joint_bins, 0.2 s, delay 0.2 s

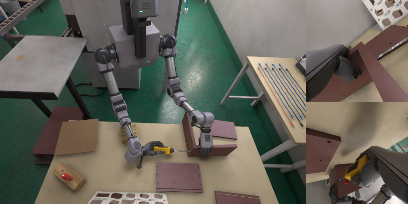R joints 32 -1 64 62 -94 141, 596 -39 851, 40 91 1, -58 27 -77, 35, tips 13 22 124, 23 71 125, 5 73 125, -13 68 122, -32 66 109. L joints 35 -4 72 14 -64 -24, 688 187 868, 14 -6 -99, -91 40 -15, 11, tips 15 -36 123, 22 -61 125, 5 -61 125, -12 -62 122, -31 -63 109. Torso joints 444. Base. Camera 891 -275 1855, -55 27 -79, 40 92 3

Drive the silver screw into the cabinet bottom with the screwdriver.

128 127 128 127 128 128 53 129 127 128 128 128 128 128 128 128 128 128 128 128 128 128 127 126 130 125 128 129 1 127 127 126 128 128 128 128 128 128 128 127 128 128 128 128 128 128 128 128
